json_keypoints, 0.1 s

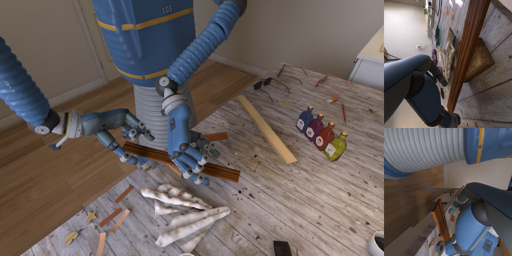R 410 -432 55, 73 30 -62, -39 92 0, 61, tips 27 16 197, 27 135 199, 11 70 119, -18 64 106. L 655 -326 54, 73 31 -61, -39 92 0, 62, tips 28 -14 198, 27 -135 199, 11 -70 119, -18 -65 106. Camera 931 -667 623, -53 52 -67, 72 69 -4
{"right": {"points": [322.7, -468.6, 129.1, 425.6, -469.5, 55.2, 393.9, -394.6, 54.9], "thumb": [27.2, 15.5, 197.1], "index": [26.7, 135.4, 199.1], "middle": [10.7, 70.1, 119.4], "ring": [-18.4, 64.4, 106.2]}, "left": {"points": [568.0, -363.1, 127.7, 639.3, -288.2, 54.3, 671.3, -364.0, 54.1], "thumb": [27.6, -14.2, 197.6], "index": [26.9, -134.8, 199.1], "middle": [10.6, -70.0, 119.4], "ring": [-18.4, -64.7, 106.1]}}

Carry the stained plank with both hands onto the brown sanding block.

{"right": {"points": [315.8, -480.4, 174.6, 420.9, -486.7, 100.7, 384.7, -401.1, 100.4], "thumb": [30.4, 6.9, 198.0], "index": [26.8, 143.2, 199.4], "middle": [10.7, 69.9, 118.9], "ring": [-18.4, 64.4, 106.3]}, "left": {"points": [567.1, -348.9, 172.2, 636.0, -268.9, 98.7, 672.3, -354.1, 98.4], "thumb": [26.8, -7.8, 197.7], "index": [26.5, -142.9, 199.6], "middle": [11.0, -70.0, 119.7], "ring": [-18.4, -64.7, 106.5]}}
